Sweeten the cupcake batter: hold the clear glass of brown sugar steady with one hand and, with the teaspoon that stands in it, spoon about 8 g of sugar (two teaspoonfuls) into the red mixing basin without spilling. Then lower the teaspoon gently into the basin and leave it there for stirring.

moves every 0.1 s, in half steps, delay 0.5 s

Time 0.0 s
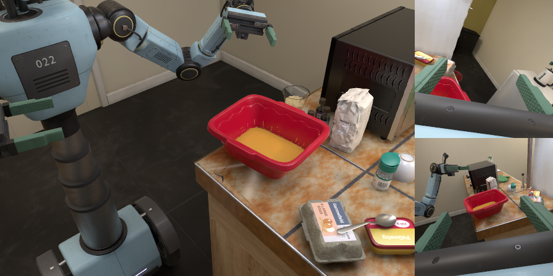C539 R429588379588509546547497412110e330637363 L528590462507507401403476491110e478643536

hold
L503504504500498500500
L506512511502496500500
L511524523504492499500
L519536536508488497500
L527550551510484497500
L535562562510480497500
L538568567512476498500
L536568568514476496500
L536568570514476496500
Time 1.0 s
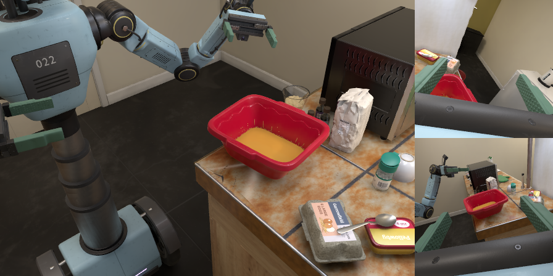C539 R429588379588509546547497412110e330637363 L530594465512509401404477486110e476644537

L538570569512476496500
L538568569512476496500
L536568570514476498500
L536570568514476498500
L535572560512476496500
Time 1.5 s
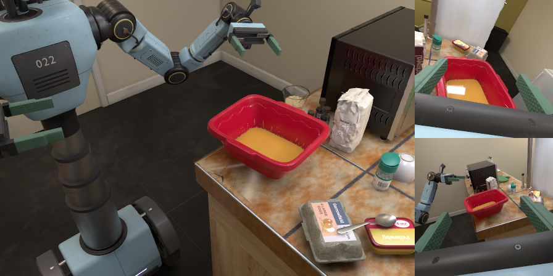C539 R429588379588509546547497412110e330637363 L538609480529517406407481468110e466649541

L533574550512476496500
L530578540514474496500
L524574527512476496500
L521566517510480499500
L516550510508486499500e487516480
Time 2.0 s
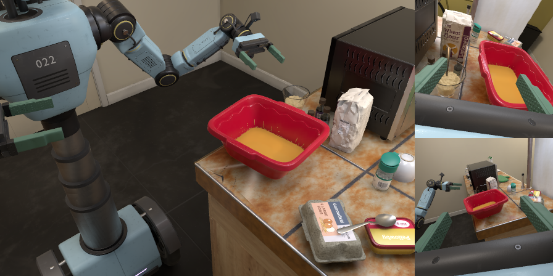C539 R429588379588509546547497412110e330637363 L549630501551527419418490444110e456652543

L509532507506490499500
L505518503502494500500
hold
hold
L502500498
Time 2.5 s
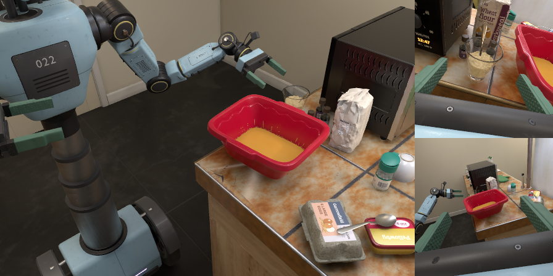C539 R429588379588509546547497412110e330637363 L555650509567534434431498428110e448657539

L507506491
L514514482
L526522468
L534530457
L536532455
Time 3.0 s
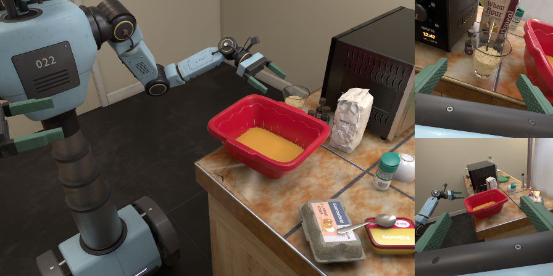C539 R429588379588509546547497412110e330637363 L556653510570534437433500426110e447659537

L535528459
L531520463
L530514470e527500474
L529508474
L527508474
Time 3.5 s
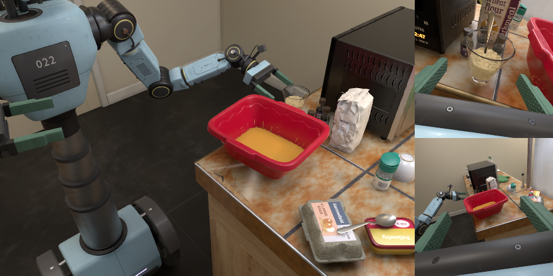C539 R430588379588509546547497412110e330637363 L563659502570534437433500426110e451659534

L522506481
L514504488
L507500493
L502500498
hold
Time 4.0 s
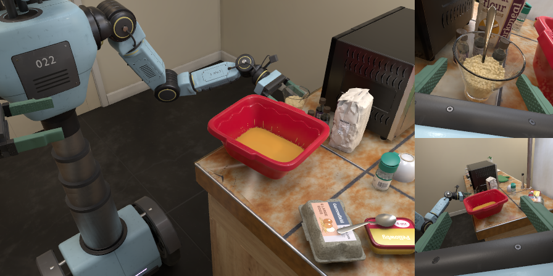C539 R429588379588509546547497412110e330637363 L571663493570534437433500426110e458659527

L500500500500500500496
L500500500
L500500500500500500496
hold
L500500500500500500496
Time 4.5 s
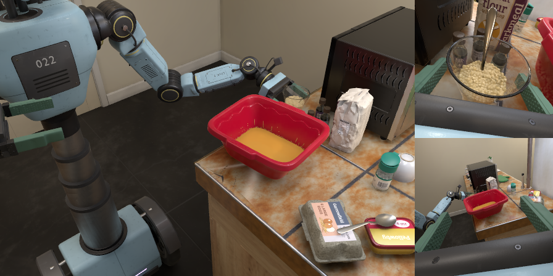C539 R429588379588509546547497412110e330637363 L574664490570534437433500426110e462659525

hold
L500500500500500500496
hold
L500500500500500500496
hold
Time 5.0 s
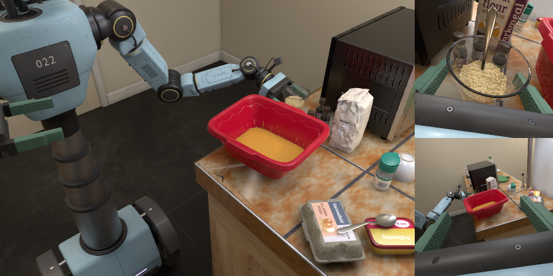C539 R429588379588509546547497412110e330637363 L574664490570534437433500426098e461659525

L500500500500500500496
hold
L500500500500500500496
hold
L500500500500500500496
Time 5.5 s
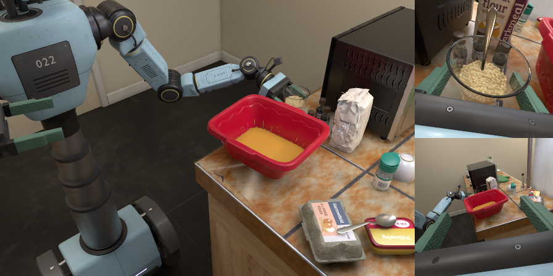C539 R429588379588509546547497412110e330637363 L574664490570534437433500426090e461659525

hold
L500500500500500500496
hold
L500500500500500500496
hold
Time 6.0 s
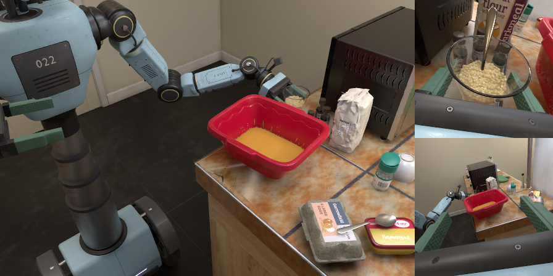C539 R429588379588509546547497412110e330637363 L574664490570534437433500426078e461659525

hold
hold
hold
hold
hold
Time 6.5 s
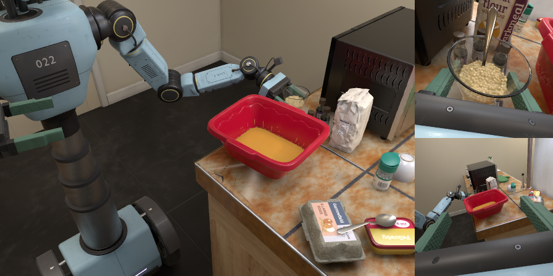C539 R429588379588509546547497412110e330637363 L574664490570534437433500426076e461659525

hold
hold
hold
hold
hold
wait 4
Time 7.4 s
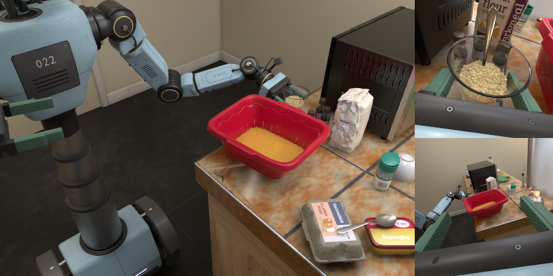C539 R429588379588509546547497412110e330637363 L574664490570534437433500426076e461659525

hold
hold
hold
hold
hold
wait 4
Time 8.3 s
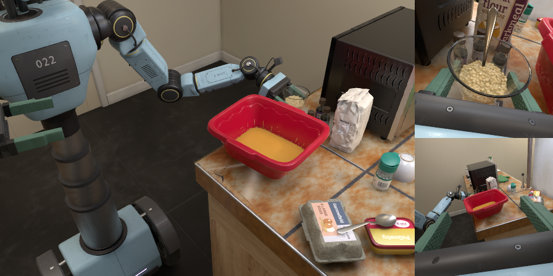C539 R429588379588509546547497412110e330637363 L574664490570534437433500426076e461659525

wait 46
L500494500
L500486500500502500500
L500468498500504500500
L498452498500508500500
L495434497500514500500
L495422497500520498500e535472519
L495414495500526498500e545466520
L491414491498530500500
L486424488500532500500
R500500502 L480436485500534498500
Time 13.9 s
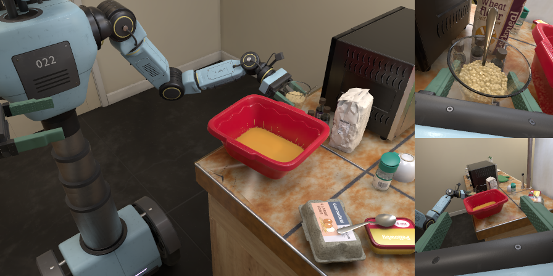C539 R430588379588509546547497412110e330637363 L574658490567535435431500428076e463657528

R507502505 L475456481500536500500
R516506514500498502491 L471472478500536500500
R532512526499496504500 L467480478500536500500
R546516538499496506482 L464484477500538500500
R559520550499494508500 L464486477500538500500
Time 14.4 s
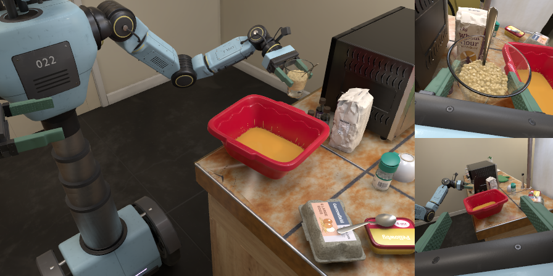C539 R430588379588509546547497412110e330637363 L572637489550535421415500447076e475647534

R568524555497494510492 L462488477500536500500
R570524557497494510500 L458490475502536500500e521484489
R571524559499494508490 L454492472506536497500
R571526559499494508500 L453496470508536497500
R571526559497494508490 L451498470508536499500e516476502
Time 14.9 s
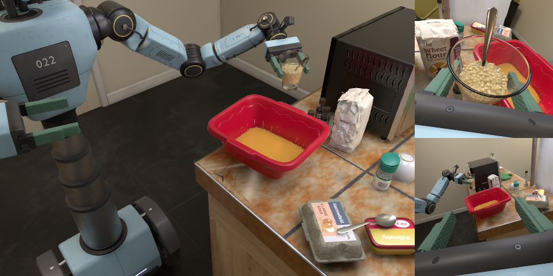C539 R436591385587512548549498413091e335637362 L563629483520535408402500479076e483639536

R571524559497494510500 L450500471508536499500e514472510
R573524561497494510492 L448500471508536499500e514468514
R571524559497494508500 L450500473508534499500e518466512
R571526559499494508490 L450500473510536499500e519462507
R573524559499494510500 L450500473510536497500e521460503
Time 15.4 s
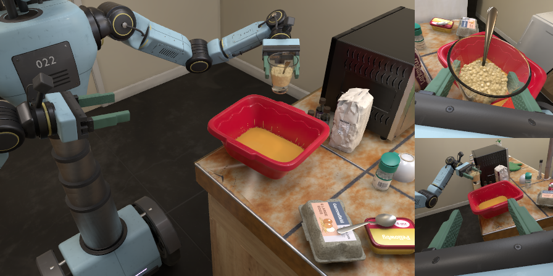C539 R453597399583519553554501416073e354636364 L553627476492538408400501509076e489634534

R573524559497494510491 L452500472510534497500e522460501
R568524555497496508500 L456502474511532494500e522458499
R564524552499496506500 L458504475513532492500e523458493
R559522548499496504500 L460506475515532490500e522462487
R552522543 L462508477515530490500e520468483
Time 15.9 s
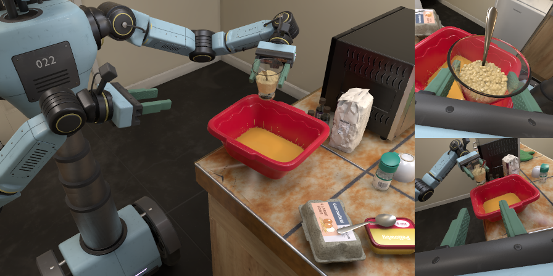C539 R475604417577528558559504419045e374632370 L538628468460546421411499545076e493626537

R543518534500500502500 L467506482513526490500e518476481
R532516528 L474504485511522490500e514482482
R523512517 L482502488507516493500e510486486
R514508510 L489500493505510495500e507490491
L494500497
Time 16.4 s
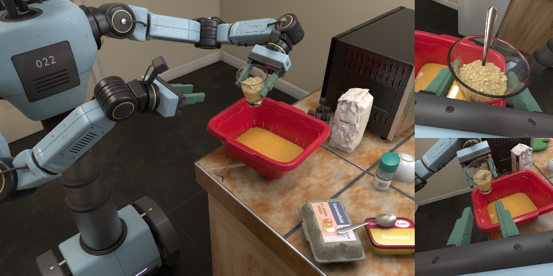C539 R491610431571535561563507422036e391627381 L527629461442556440427497568076e499615535

R500500502
hold
hold
hold
hold
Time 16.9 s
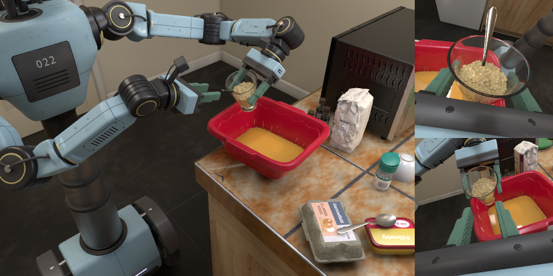C539 R501615439571536561563508423036e396626388 L520631457437566460443495582076e503610531

hold
hold
hold
hold
hold
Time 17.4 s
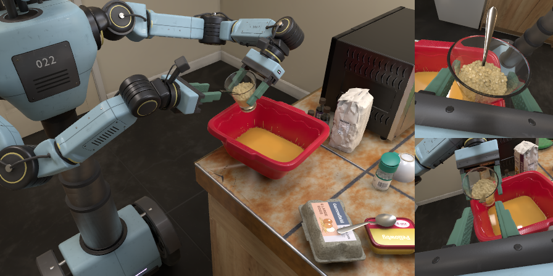C539 R501615439571536561563508423036e397626388 L520631457437567460443494582076e503610531

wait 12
R505502505
R510506511500502500495
R517510520
R522512525502502500500
R524514527
R524514525500502500500e514484510
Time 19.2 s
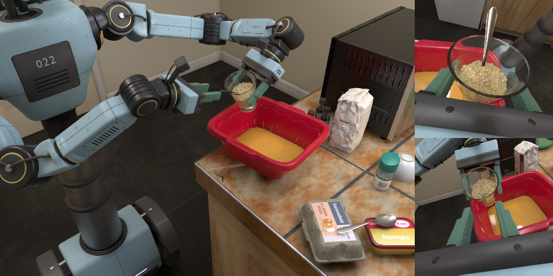C539 R501615439571536561563508423036e397626388 L520631457437567460443494582076e503610531

R521512519e512478502
R518508516e513482504
R514506512e510486503
R509504507e506488499
R505502503e504492499
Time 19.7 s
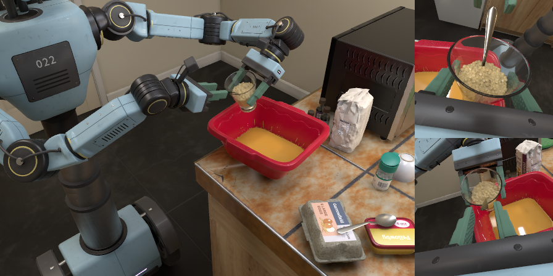C539 R506618445571535560562508422031e400626393 L520631457437567460443494582076e503610531

hold
hold
R500498500500500500469
hold
hold
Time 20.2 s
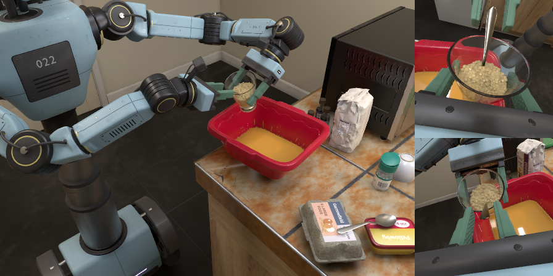C539 R510620449572535560561508422031e403621393 L520631457437567460443494582076e503610531

hold
hold
hold
hold
R495498497
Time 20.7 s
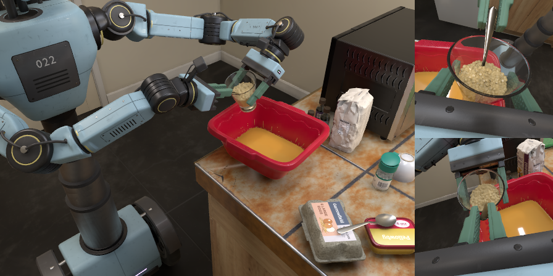C539 R511620449572535560561508422012e403621393 L520631457437567460443494582076e503610531

R493496495
R491494491
R486490490
R484488488
R486488488
R486490488
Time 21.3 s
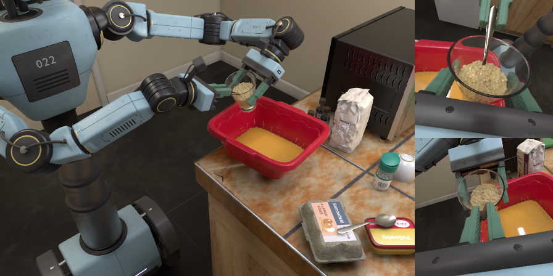C539 R510620449572535560561508422011e403621393 L520631457437567460443494582076e503610531

R486492490502500498500
R489494491505500493500
R491498493507500489500
R495502497508498485500
R498506498512498482500
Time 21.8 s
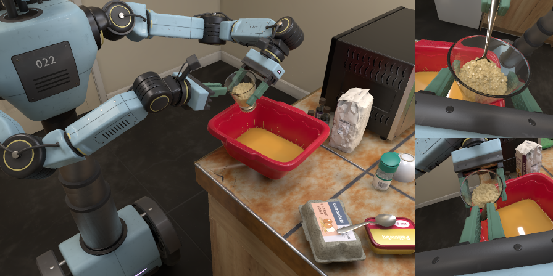C539 R507617446572535560561508421011e401621389 L520631457437567460443494582076e503610531

R500508500513500480500
R500508500513500478500
R500506500511498478500
R500508502511498480500
R503508504513500480500
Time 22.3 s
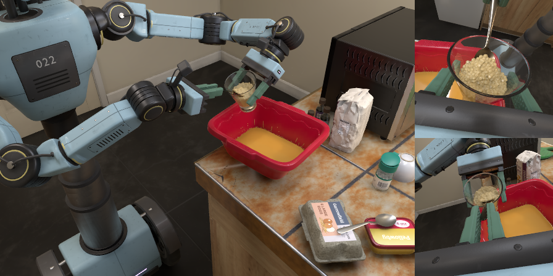C539 R505616444574525562563507422011e397625388 L520631457437567460443494582076e503610531

R503508504513500480500
R500500500512500482500
R497494496508500485500e495516523
R493488495507500489500
R491484493e494500489
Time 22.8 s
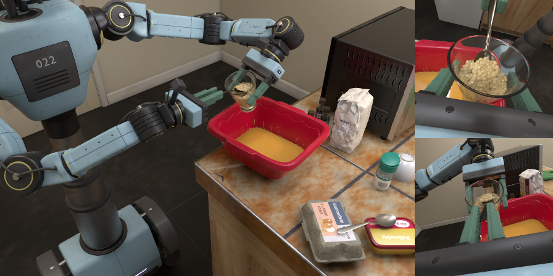C539 R505618444576505565565504424011e393636393 L520631457437567460443494582076e503610531

R491484493502500498500e495496480
R493488495
hold
hold
hold
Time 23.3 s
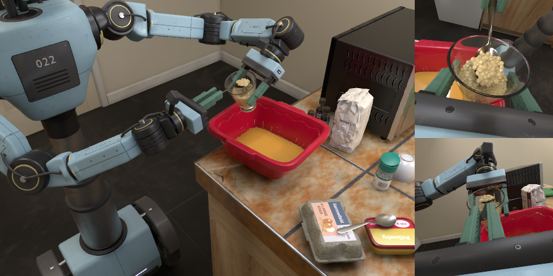C539 R504617444575486564565502424011e391643401 L520631457437567460443494582076e503610531

hold
hold
Re500492488
Re502480467
Re502472457
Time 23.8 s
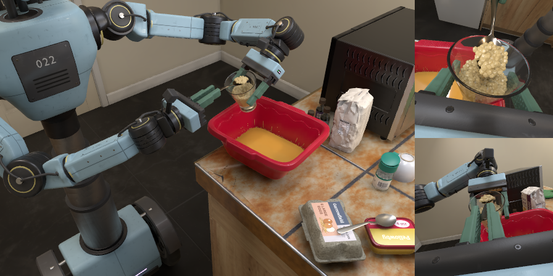C539 R503615443575486564565502424011e390642398 L520631457437567460443494582076e503610531

Re502470459
Re503470465
Re504470469
Re504472473
Re505474477
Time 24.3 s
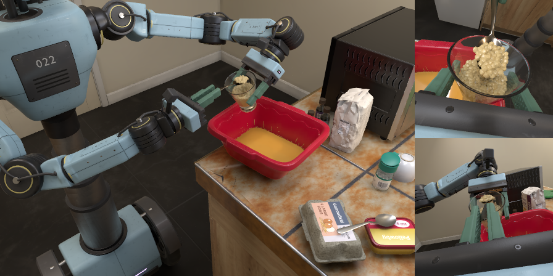C539 R503615443575486564565502424011e390640395 L520631457437567460443495582076e503610531

Re505476481
Re504476483
Re504476483
hold
R500498498e503484490
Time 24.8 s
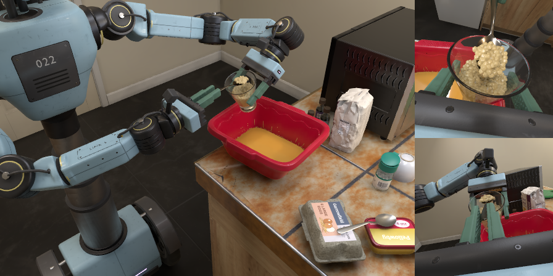C539 R503615443575486564565502424011e391632386 L520631457437567460443494582076e503610531

R501494494e503484492
R504492487e503488494
R508490483500502500500e503492495
R518488481500508500500e506494501
R530490482498514500500
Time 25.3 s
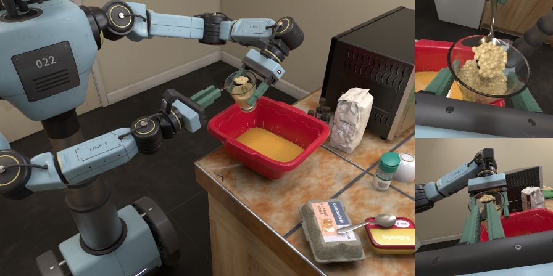C539 R503615443575486564565502424011e392626381 L520631457437567460443494582076e503610531

R538494485500520502500
R543496488503524504500
R537502491507522509500
R527504494514518516500
R518504496519514522500
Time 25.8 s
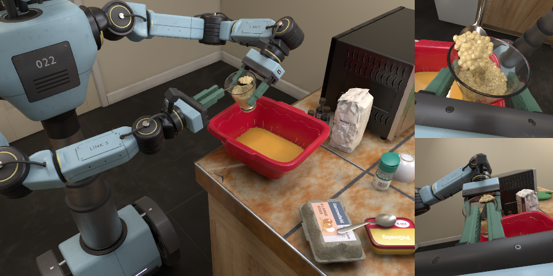C539 R506613439578486561562501422011e393623380 L520631457437567460443494582076e503610531

R510504497522510525500
R508504497522508527500
R508506497522508527500
R508506497522508527500
R510506497524510527500
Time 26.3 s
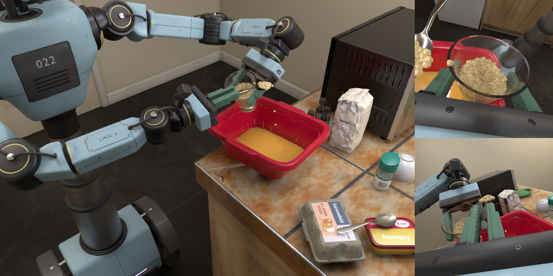C539 R516613436589490545546513412011e397622385 L520631457437567460443494582076e503610531

R509504495524510525500
R509504495524508525500
R511506494522508527500
R511506494522508527500
R511504494522508525500
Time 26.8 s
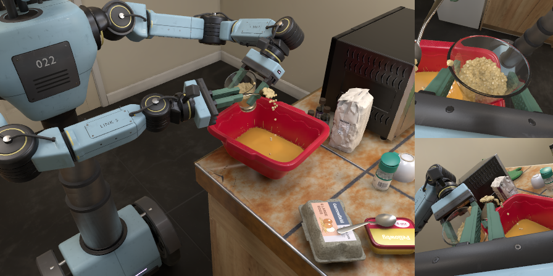C539 R518614435593505537532541415011e400612382 L520631457437567460443494582076e503610531

R511504494521508523500
R510504497517506518500
R506502497510504513500
R502500498505502507500
hold
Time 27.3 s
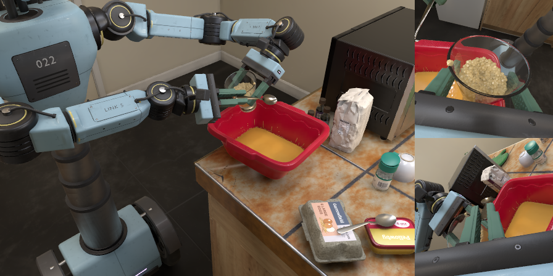C539 R521616434592521532512564424011e404599382 L520631457437567460443494582076e503610531

hold
hold
R494496499495496497500
R486490498491492493500
R475482493484486490500
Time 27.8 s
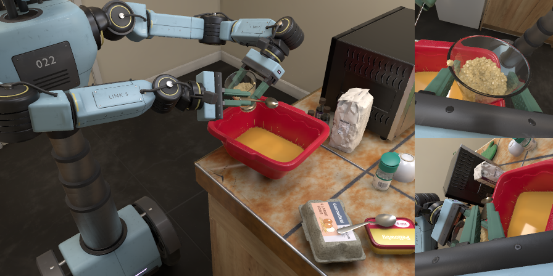C539 R523617433590529531500573432011e406588385 L520631457437567460443494582076e503610531

R469476492480482487500
R464474491475480483500
R465474493475478483500
R465472493475478483500
R465472493475478483500
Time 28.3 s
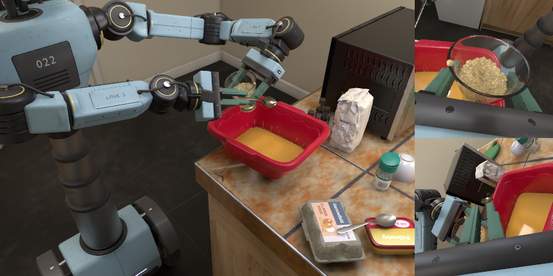C539 R521616433590528533505570428011e405588384 L520631457437567460443494582076e503610531

R467472494476478485500
R469474496476478485500
R476480505474478487500
R482488517472478490500
R487490524473478492500
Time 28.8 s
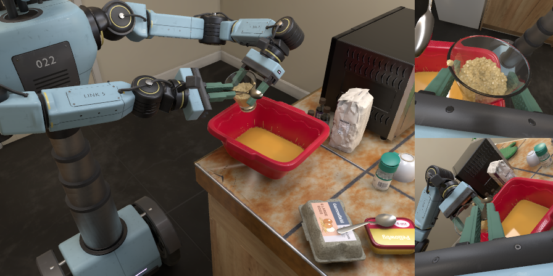C539 R512608430586523545529549418011e398582375 L520631457437567460443494582076e503610531

R488494528473478492500
R490496528473480492500
R492500527475482493500
R494514527481486497500
R496530527488492498500
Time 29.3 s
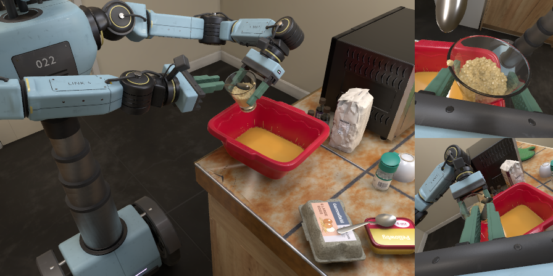C539 R505603432579525556551524418011e394572372 L520631457437567460443494582076e503610531

R499538524494496499500
R505540522
R513532520498500502500
R519522520
R521518519
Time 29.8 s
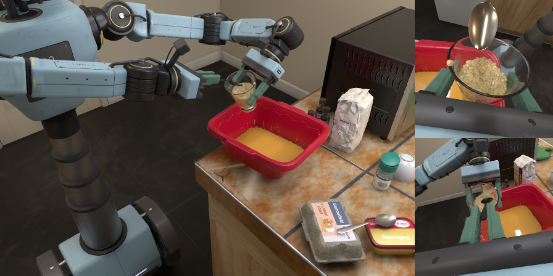C539 R503605439571534562565503424011e397564378 L520631457437567460443495582076e503610531

R521518519
R521514517
R516512514502500498500
R507508509505500495500
R500504500509500491500
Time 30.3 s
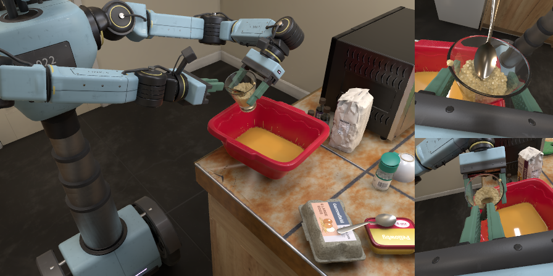C539 R505613444570536562566502425011e401569382 L520631457437567460443494582076e503610531

R493504493510500486500
R491506491514500482500
R491506491516500482500
R491506491518500481500
R491506493517500479500
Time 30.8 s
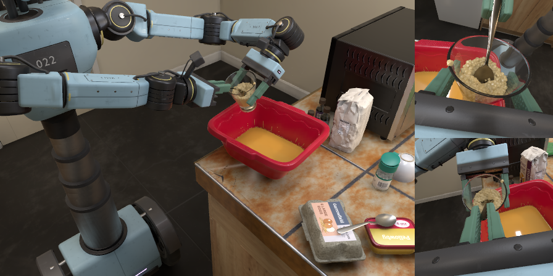C539 R509617449570533563566502425011e405576386 L520631457437567460443495582076e503610531

R491508495515502480500
R493506495516500482500e483576506
R493504493516500482500
R493498493516500484500
R491494493512500486500
